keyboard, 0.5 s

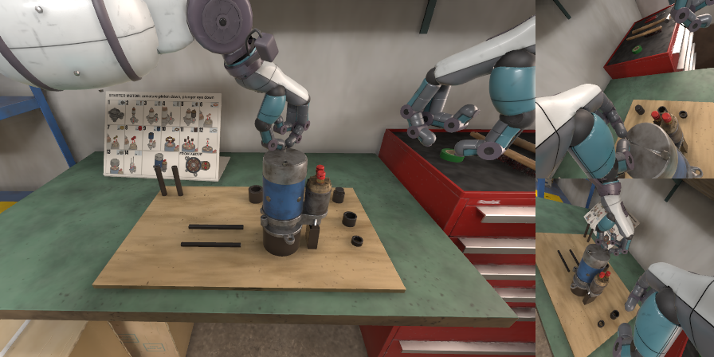R 249 138 307, 0 100 0, -52 0 86, 12, tips 24 36 134, 26 81 136, 9 54 93. L 32 195 443, 0 100 1, -74 0 -67, 0, tips 25 -45 134, 27 -70 136, 9 -55 91. Base. Camera 436, 0 52 86, 100 0 0

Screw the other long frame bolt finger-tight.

L> e11 thumb 1 -5 -3 index 1 5 -3 middle 0 0 -6
